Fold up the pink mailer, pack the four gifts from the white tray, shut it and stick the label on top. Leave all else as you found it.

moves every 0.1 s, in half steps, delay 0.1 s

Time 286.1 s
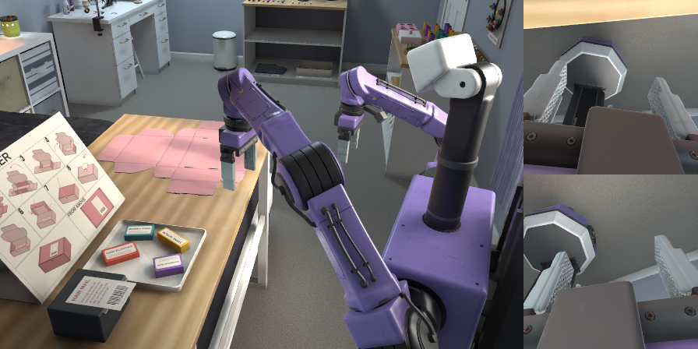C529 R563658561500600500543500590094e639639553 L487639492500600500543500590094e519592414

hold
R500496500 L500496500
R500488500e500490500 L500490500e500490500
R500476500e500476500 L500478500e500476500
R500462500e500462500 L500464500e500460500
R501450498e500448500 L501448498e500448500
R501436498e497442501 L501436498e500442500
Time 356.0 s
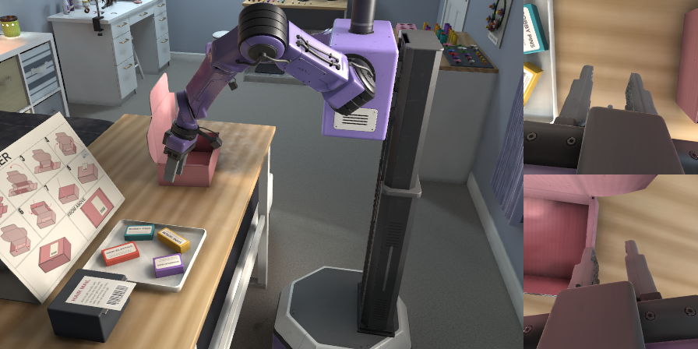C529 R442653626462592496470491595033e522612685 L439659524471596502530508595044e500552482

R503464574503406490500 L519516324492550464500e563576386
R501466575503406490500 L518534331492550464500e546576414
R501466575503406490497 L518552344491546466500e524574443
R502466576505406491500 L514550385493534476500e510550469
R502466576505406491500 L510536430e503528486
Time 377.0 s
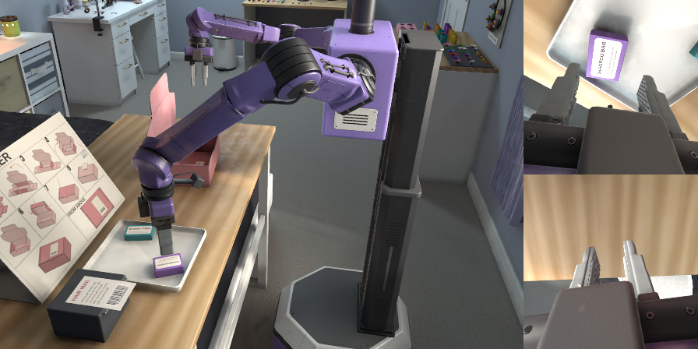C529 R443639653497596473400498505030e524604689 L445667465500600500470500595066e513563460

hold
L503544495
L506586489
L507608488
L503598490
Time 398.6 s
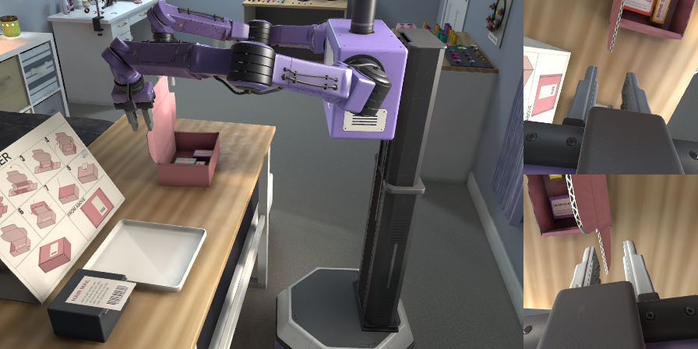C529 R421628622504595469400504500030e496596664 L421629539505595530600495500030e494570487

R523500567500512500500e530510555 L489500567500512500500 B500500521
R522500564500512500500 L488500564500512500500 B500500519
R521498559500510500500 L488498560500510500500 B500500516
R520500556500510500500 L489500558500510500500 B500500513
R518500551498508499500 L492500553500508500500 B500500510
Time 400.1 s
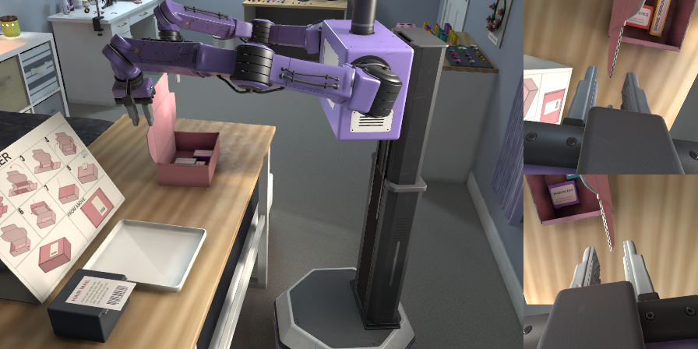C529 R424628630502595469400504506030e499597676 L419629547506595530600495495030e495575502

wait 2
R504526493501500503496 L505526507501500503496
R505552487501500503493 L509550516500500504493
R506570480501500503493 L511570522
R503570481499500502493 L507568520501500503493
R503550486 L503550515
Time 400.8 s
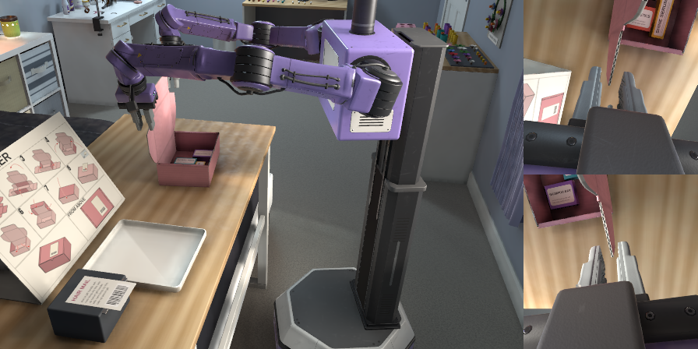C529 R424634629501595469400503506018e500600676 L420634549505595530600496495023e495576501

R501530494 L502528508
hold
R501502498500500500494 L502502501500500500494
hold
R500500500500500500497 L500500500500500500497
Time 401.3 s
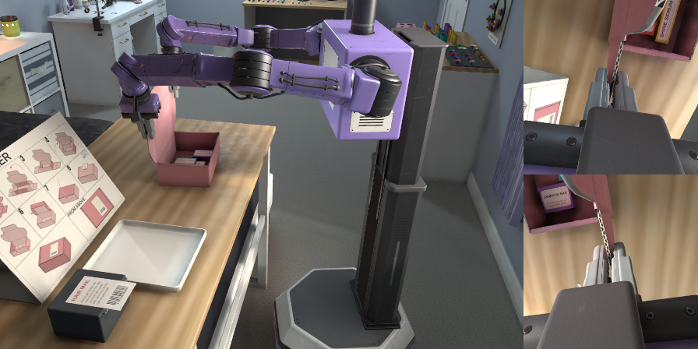C529 R425640627501595469400503506009e500602677 L420640551505595531600497494010e494578501

R500500500
R500500500500500500497 L500500500500500500497
hold
hold
R500500500500500500504
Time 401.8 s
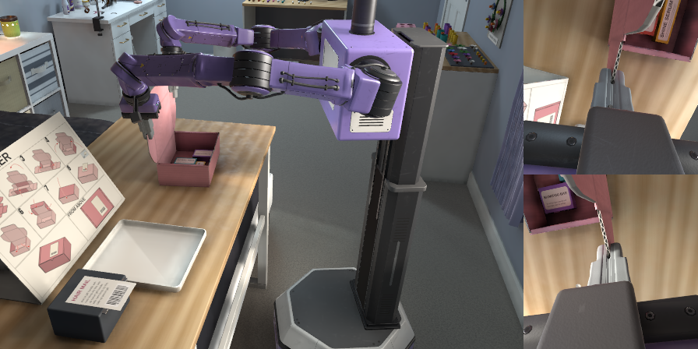C529 R425640627501595469400503506002e500602677 L420640551505595531600497494002e494578501

Re499508497 Le499514493
L502500501500500500504e498524487
Le498536483
Le498544483
Le495550488
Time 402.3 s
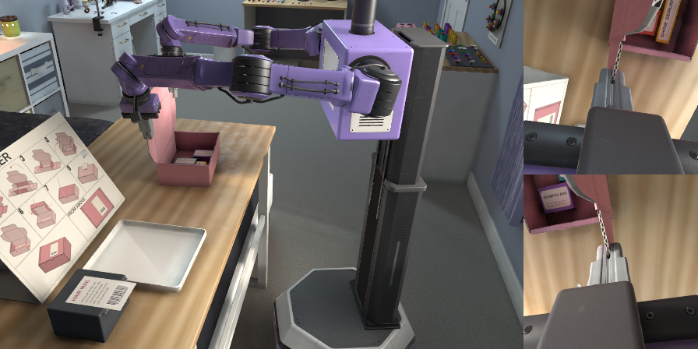C529 R425640627501595469400503506002e500603676 L420640551504595530600497494002e494580499

L500500500e498548490
R503500499500504500500 L501500498502496501500e500542484
R508500498500518500500 L507500499502482501500e503526470
R515500497502532501500 L513500500502466501500
R521500495502544501500 L518500501500456500500
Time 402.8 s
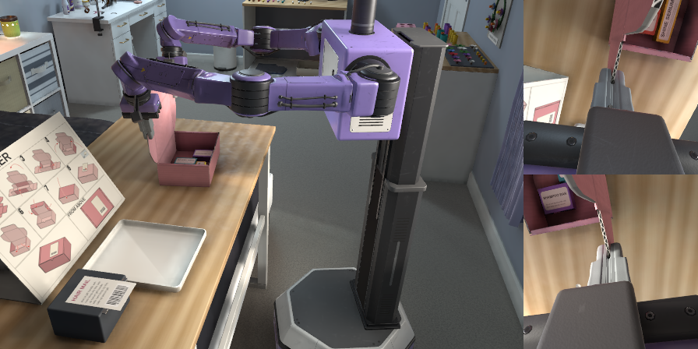C529 R425640627500595469400503508002e500603677 L421640551504595530600497496002e494588497

R523500494502550501500 L522500501500450500500
R522500493502552501500 L523500503500448500500
R520500493502552501500 L522500505500448500500e518484453
R519500490502552501500 L521500507500448500500e515484463
R519500490500552500500 L521500507500448500500e511486472
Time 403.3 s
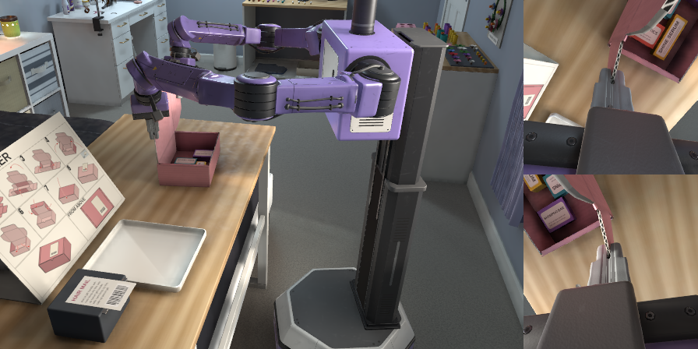C529 R429640626490595471407501538002e506602683 L424640551493595529596499527002e496586487

R517500489500552500500 L520500509500448500500
R518500487500552500500e512500511 L519500510500448500500
R517500486500552500500 L518500512499448502500
R517500484500552500500 L518500512500448500500
R516500483500552500500 L517500514500448500500
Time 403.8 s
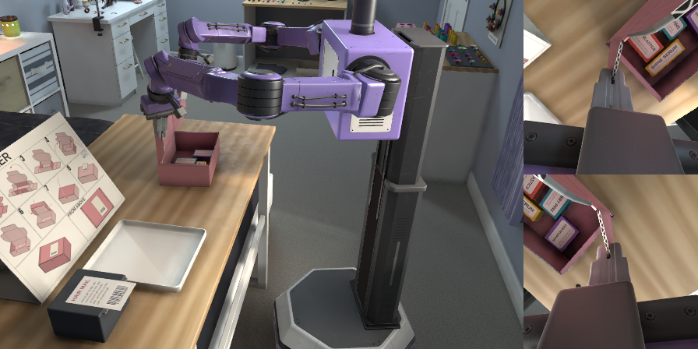C529 R432640624480595477425501567002e509601687 L428640553483595525582499558002e499582482

R516500483500552500500 L517500516500448500500
R514500483500552500500 L517500516500448500500e501472512
R512500482499552502500 L516500517500448500500e501472514
R510500481499552502500 L514500517500448500500e498474521
R509500480499550502500 L511500517500450500500e497472528
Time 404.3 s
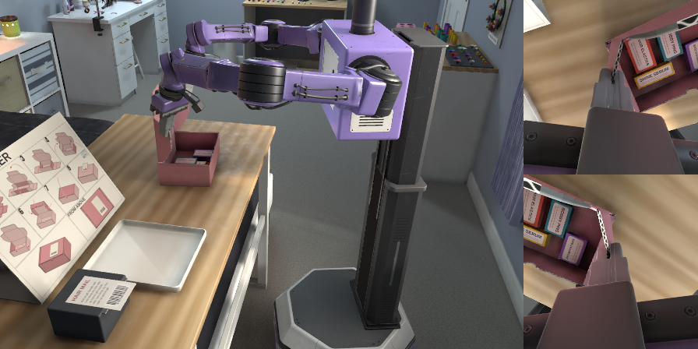C529 R435640621473595485452500588002e509600687 L431640556474595518557500582002e499576483

R508500481499550502500 L510500519500450500500e496472532
R506500480499550502500 L509500521500450500500e496470537
R504500480499552502500 L509500521500448500500e494474540
R504500480499552502500 L507500522502448501500
R502500479499552502500e477498476 L505500521502448501500
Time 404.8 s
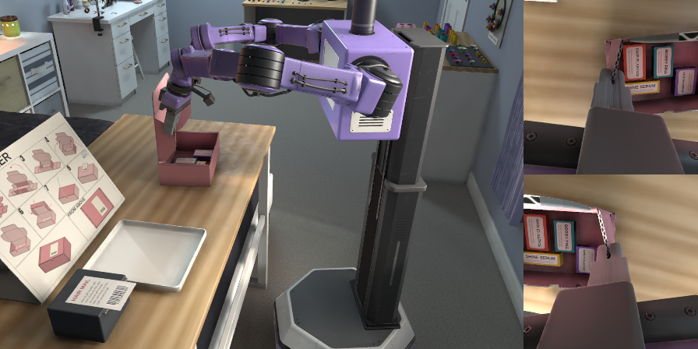C529 R436640617469595495484500599002e506598684 L433640559469595508527500596002e499571489

R504502480499548506500 L507502520502454505500
R515508485499534518500 L516508513502466517500
R525516491501518532500 L527516505502482530500
R537522495502506542500 L538522500502492542500e516472483
R543528496502502547500 L544528499502498547500e516476483
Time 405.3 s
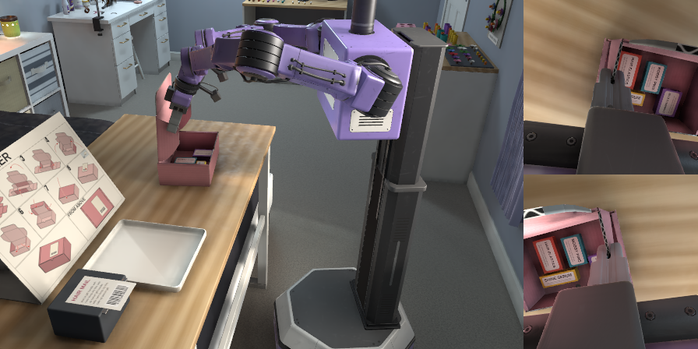C529 R438641614462592505512500599002e504598682 L435641562461592500499500600002e499565495

R543530496502500547500 L542530498504500548500
R539532496502500547500 L539532498504500548500
R536532497502500547500 L536534497503500545500
R531530496502500542500 L532532499503500540500
R522522498 L522524501504502527500
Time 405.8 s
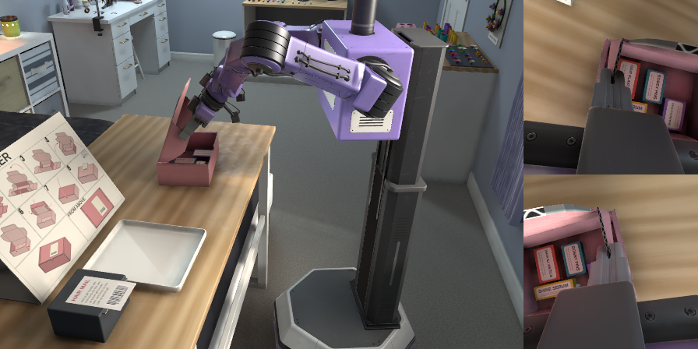C529 R445647614435576506512502599002e512603688 L442647562434576501499498600002e501562493

R513512498500500516500
L506508501502500505500
hold
hold
hold
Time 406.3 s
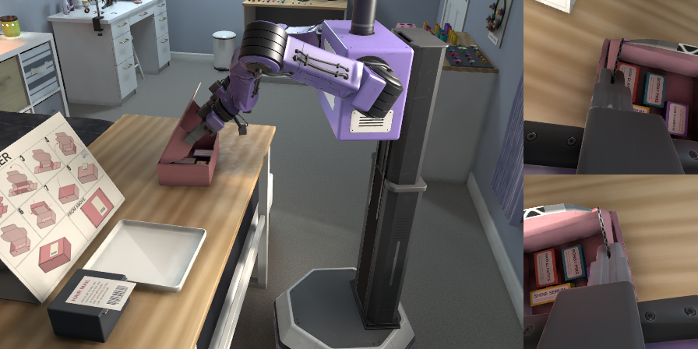C529 R448650614426567506512504599002e514605690 L445649562425567502500497600002e500563495

hold
R500498500501500498516
hold
L500502500
hold
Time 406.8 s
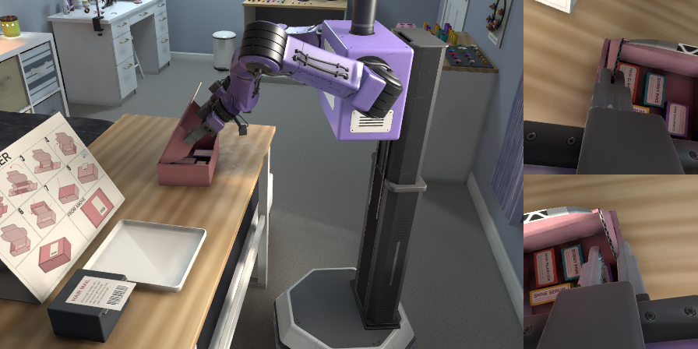C529 R448650614426567507512503599019e514605690 L445649562425566502499497600002e500563495

R510492498500500496500
R537466499499500481500
R562442506497500467500
R565434528498500458500
R554442552491500454500
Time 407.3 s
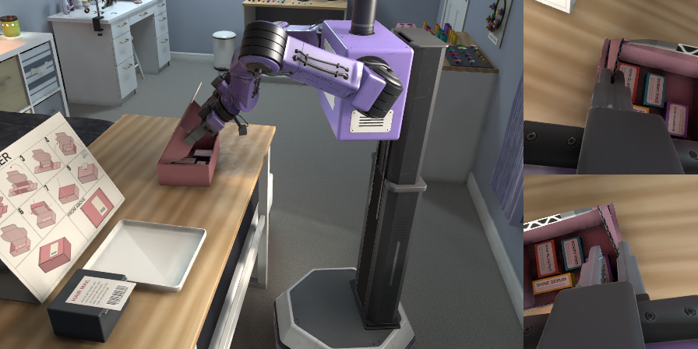C529 R453645614433574506512503599018e514603690 L445649562425566502500497600002e500563495

R533460565466502450500 L500502500501500498500
R519470567439508445500
R507474563418512442500
R499470556407516441500
R487462550401518443500
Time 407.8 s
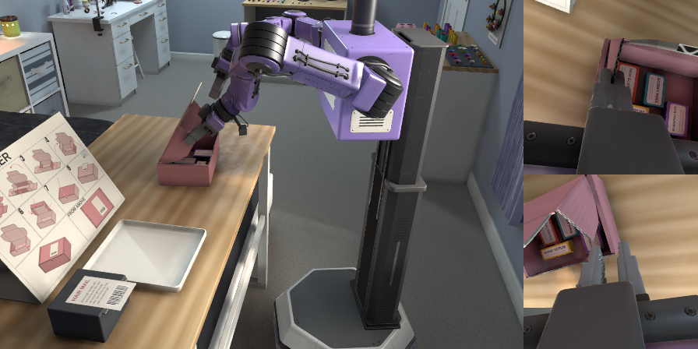C529 R459638625462591484519525595018e529594700 L445649562425566502500497600002e500563495

R478454541401520443506
R467450528401520443500
R464448512401518443505
R462450495401518443500e470522488
R464454478401518443505e462528486
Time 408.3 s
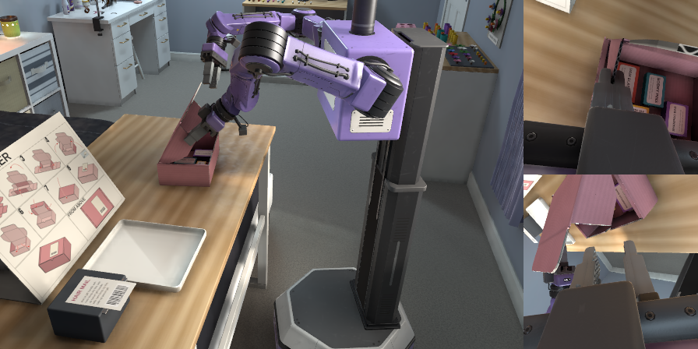C529 R455630631490573433547563562030e537593703 L445649562425566502500497600002e500563495

R470462463401518443500e465538486
R476472451402518441500
R486484442402518441500
R489490444411516446500 L500502500
R494496460437512462500
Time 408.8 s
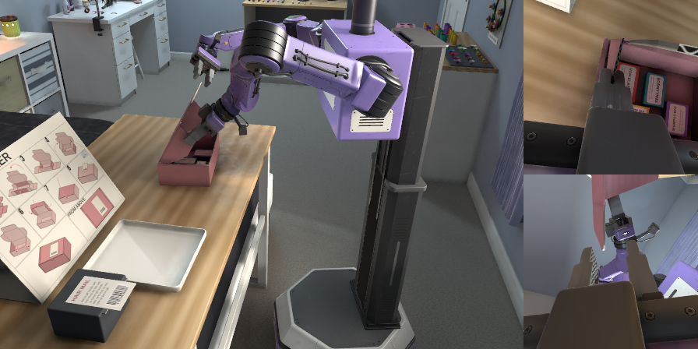C529 R450624624499521402577563513035e531599700 L445649562425567502500497600002e500563495

R496498478462508477500
hold
hold
hold
hold
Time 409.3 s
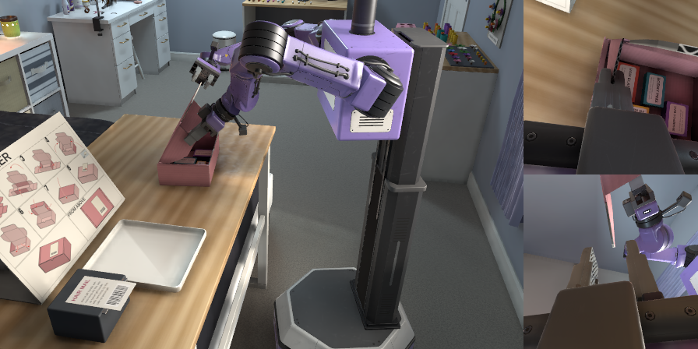C529 R449624620496500400585553496035e529603699 L445649562425567502500497600002e500563495

R502502471501498498497
R502502446501498498493
R501502430501498498493
R499500434501498498496
R499500456
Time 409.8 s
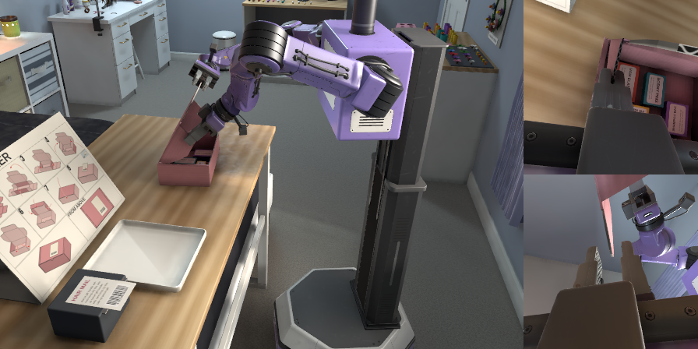C529 R450624613497500400585552497024e528604698 L445649562425566502500497600002e500563495

hold
hold
R499500497500500500493
hold
R498500499500500500493
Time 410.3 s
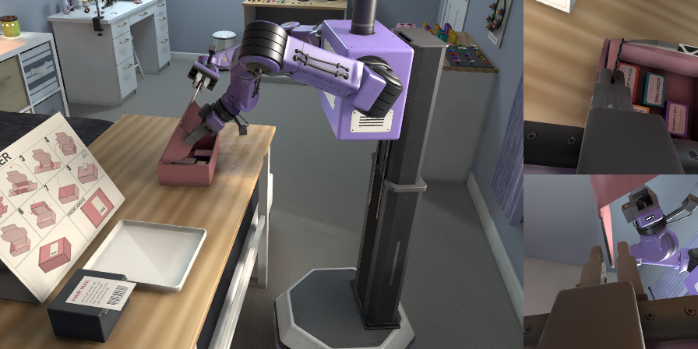C529 R450624609497500400586551498017e526604697 L445649562425566502500497600002e500563495

R500500500
R500500500500500500497
hold
R500500500500500500497
hold
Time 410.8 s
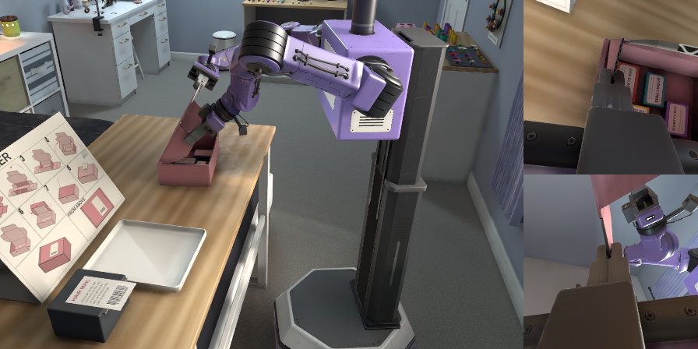C529 R449624609497500400586551498003e526604697 L445649562425566502500497600002e500563495

hold
L500502500501500498516
hold
hold
hold
L517484498500500491500
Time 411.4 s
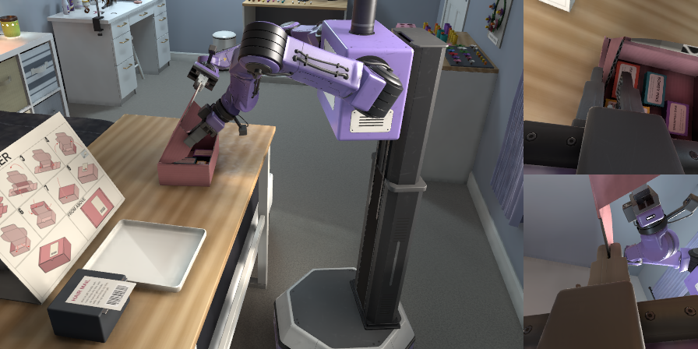C529 R449624609497500400586551497002e526604697 L445650562426567502500497600018e500563495

L547456493499500477500e526460473
R507504499501500514500 L564436478497500462500e543446450
R517514498502500542500 L560432455498500458500e552450428
R526524498503502570500 L541438431491512461500e557468406
R530530498504500586500 L519440413482536470500e563488386
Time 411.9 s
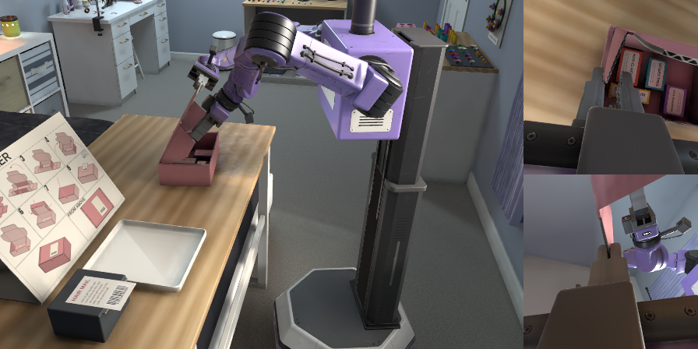C529 R450624609497500400582557497002e526605697 L452643559436577501499497600018e505557489

R529536497504500593500 L497434408472560476500e565502383
R526540498505500596500 L480426414467576482500e560512396
R522544498506500599500e515520501 L465424452464582483508e535510439
R517546498506500599500 L453430502463584485500e500506496
R510546498506502599500 L457446554463584485514e466502547
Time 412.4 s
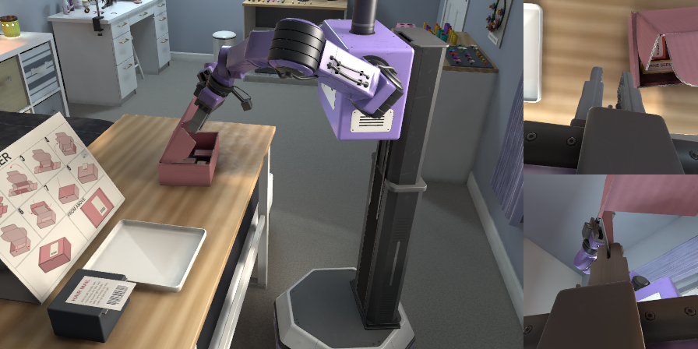C529 R455631609497500400538592498002e529606698 L453630544451587507533511594027e516556470

R504546500506500599500 L470466595463586485500e446502580
R499546502504500598500 L485482617465586486515e438506598
R495546502504500598500 L496492625465586486500e439512610
R490544502504500598500 L503498629464586487515e443516619
R486544501504500598500 L506502628464584487500e448522626
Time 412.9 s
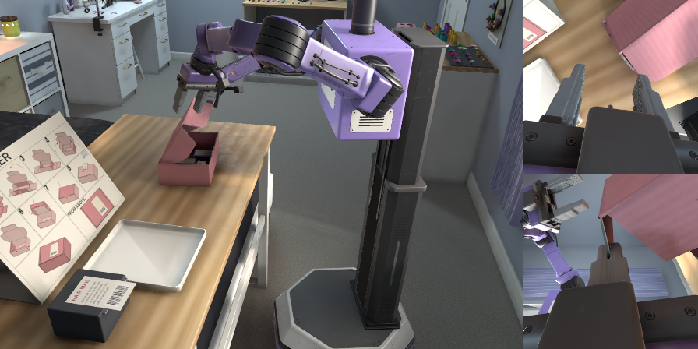C529 R457639609497500400475597501002e530612697 L447623559465593508578524558056e507557482

R488532501503502570500 L506506628466582487505e454528632
R497512501502502522500 L504514627468576487500e463536637
R507492499500502470500 L501530621474562489500e472544633
R513478500499502438500 L498548614483540493500e480552621
R513470500497500426500 L492560591e487548600
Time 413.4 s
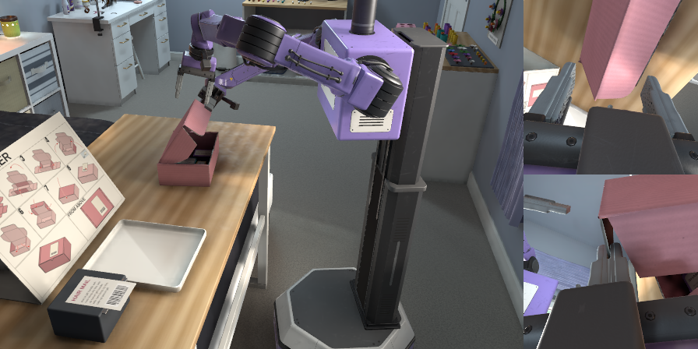C529 R455644609496500400443582502002e529615696 L447624583476597502597523506076e498562507

R511468501497500421500 L489560558e491542563
R509472500497500433513 L489548528501502503500
R504480500498500453500
hold
hold
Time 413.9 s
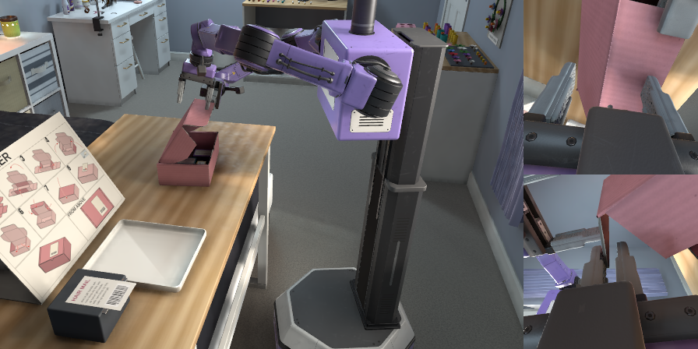C529 R457639609496501400484599501015e531610698 L446634594478598500597522496076e496570520

R503498529
R502500581
R481502612507506513500
R440502613515520535500
R397510586530530559500
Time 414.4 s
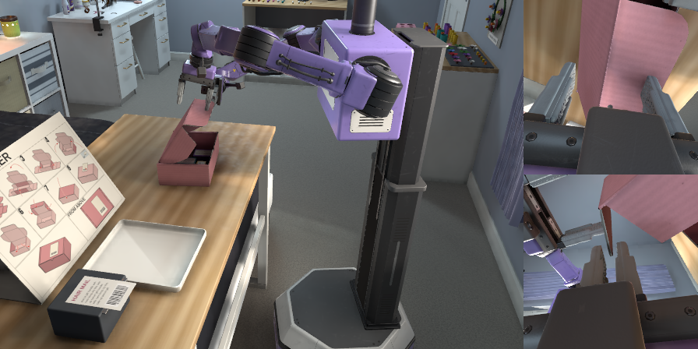C529 R457638617496501400488599501015e533608700 L446635594478597501597522496076e496570520

R364522559544534578500
R349534540558530586509
R343542531568526584500e444524470
R339546525574518578521e431524459
R337548524579512569500e418520449
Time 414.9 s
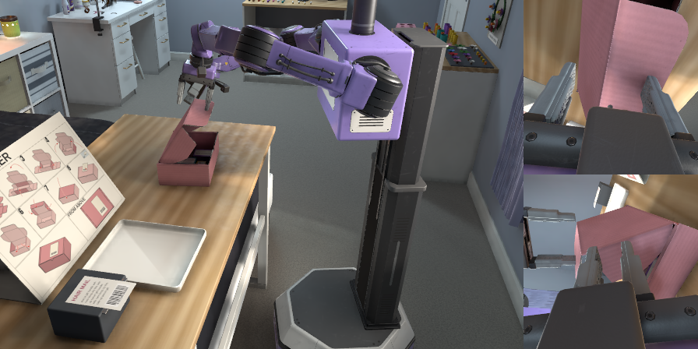C529 R435642629473520406449580531024e528608698 L446635594478597501597523496076e496570520

R340550512582502562515e403512435
R349558489586492555500e391504419
R373564453587480549515e390496409
R409566411590468544500e400488408
R446566376589454541516e411484407
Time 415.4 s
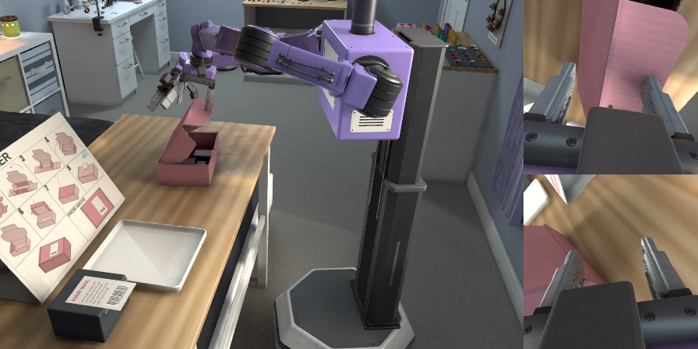C529 R406653630459550423425529559069e511611685 L446635594477597501597523496076e496570520

R475564357587442537500e420484403
R491562348582430537509e426490392
R499562345575422538500
R503552368560428532500
R503534411540450523500
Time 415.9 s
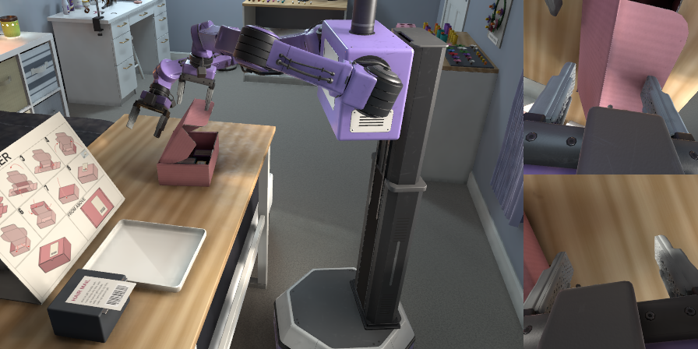C529 R400665605467576444406481529094e495610666 L446635594477597501597523496076e496570520

hold
hold
R500500496502498501500
hold
hold
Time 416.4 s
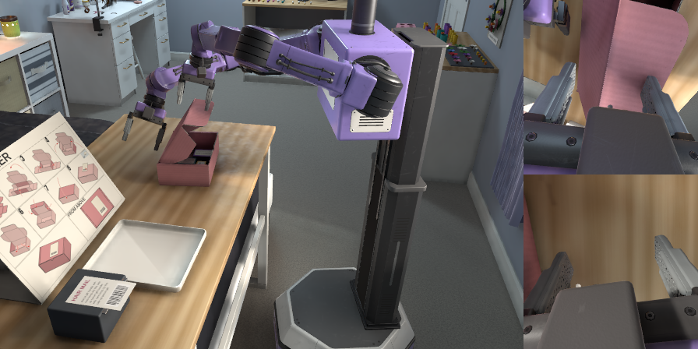C529 R400670594471582451405468504094e491609657 L446635594477597501597523496075e496570520

hold
R517508489
R530514478 L500502500
R534516475 L502510501
R526510482 L504518502
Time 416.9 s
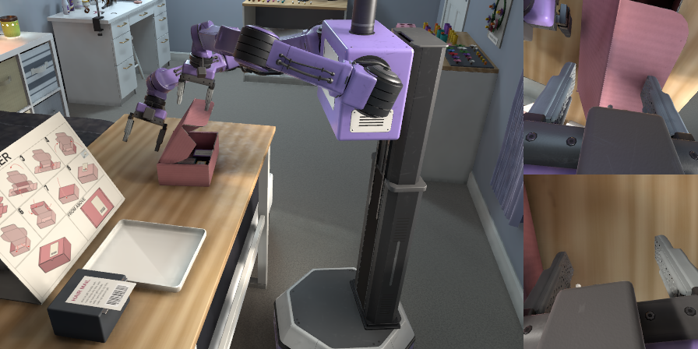C529 R402670593471582451405469504094e491609657 L446635594477597501597523496075e496570520

L504526502
R507502499 L504530502500500500497
L504530502501500503500
L506530501500500504488
L511534501501500507500
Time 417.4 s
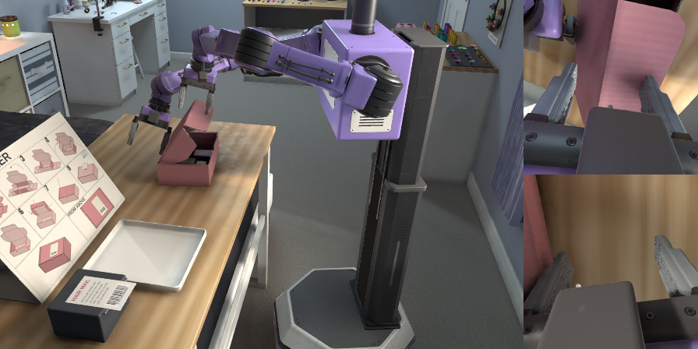C529 R405672591471582451405469504094e492609659 L446638594477597501597523496072e496571520

R500500500 L514542499501500507489
L516552500500500509500e495514493
L514562499501500512500
L512566499501500514500
L512568499502500517500
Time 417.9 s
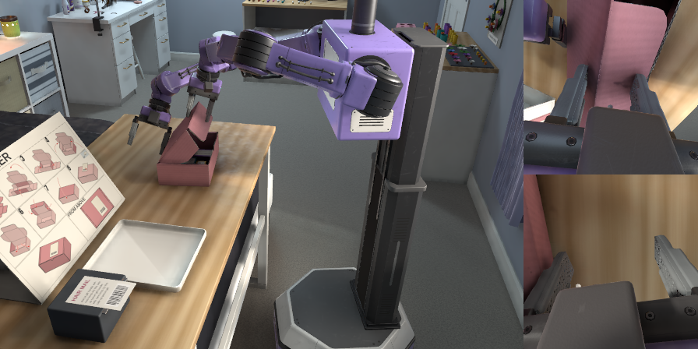C529 R405672591471582451405469504094e492609659 L449646594473596501596527496050e495572519

L510564498500500521500
L510562498501500523500
L505552498501500519500e498512508
L501544498501500514504
L498540499500500509500
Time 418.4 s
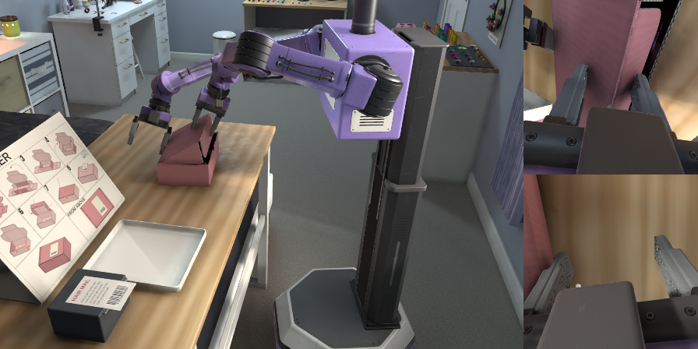C529 R405671591471582451405469504094e492609659 L452657594461592502592539496051e495573520

L498538499501500507500
L498528499
L498518499
hold
hold
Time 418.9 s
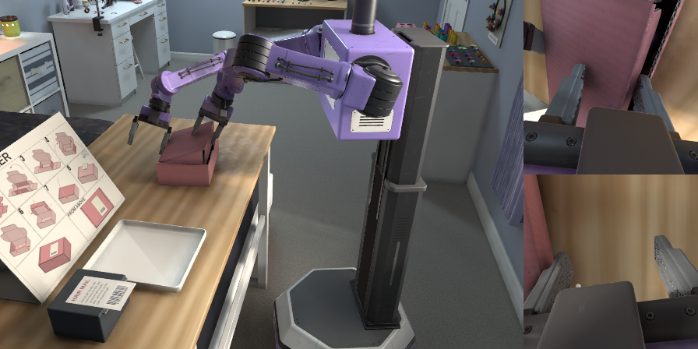C529 R405671591471582451405469504093e492609659 L452663594456590502590544497056e495575521

hold
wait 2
L507504499499500486520
L519506499497500471500
L523510499498500458500
L521512500499500452500e491544495
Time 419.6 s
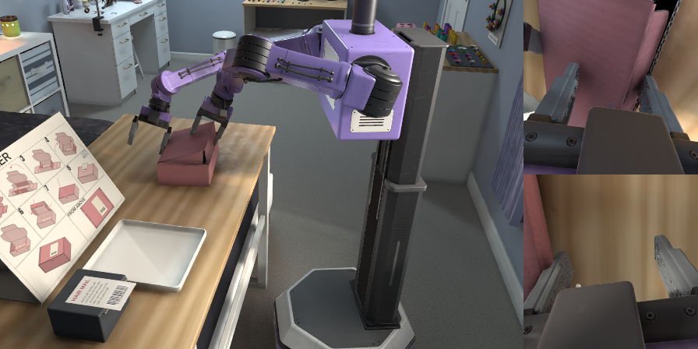C529 R405671591471582451405469504094e492609659 L453663594460592502592540496077e495576521

L516514500498500449500
L513516500500500450500
L509520500499500456500
L504520500499500463500
L504522500
